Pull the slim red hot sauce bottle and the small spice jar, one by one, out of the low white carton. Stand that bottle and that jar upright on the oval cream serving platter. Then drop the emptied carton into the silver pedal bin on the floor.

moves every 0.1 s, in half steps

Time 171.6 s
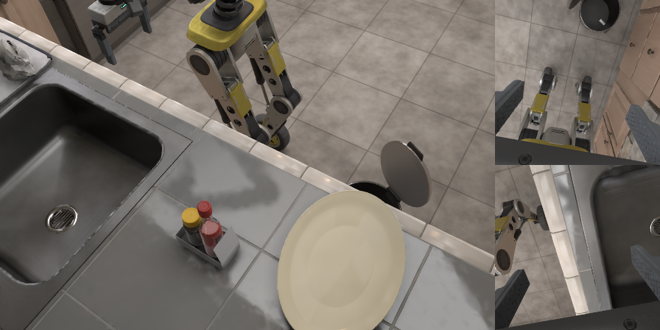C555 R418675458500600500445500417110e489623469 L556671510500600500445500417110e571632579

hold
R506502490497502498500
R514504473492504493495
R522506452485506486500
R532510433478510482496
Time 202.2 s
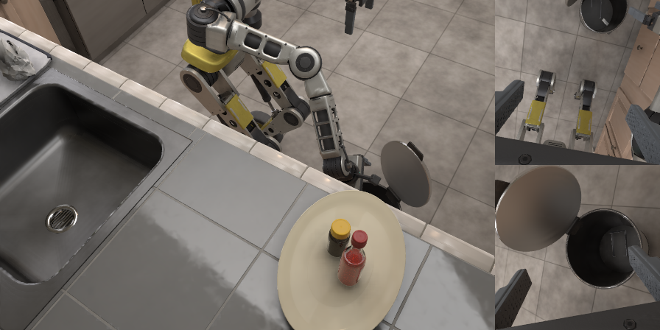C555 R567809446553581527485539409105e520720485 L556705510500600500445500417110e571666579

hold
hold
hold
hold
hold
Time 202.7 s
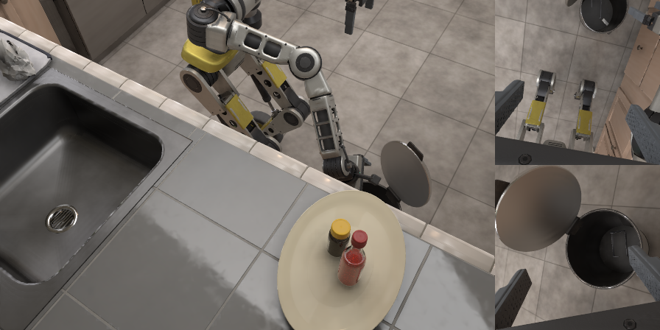C555 R567809446553581527486539409105e520720485 L556705510500600500445500417110e571666579

done
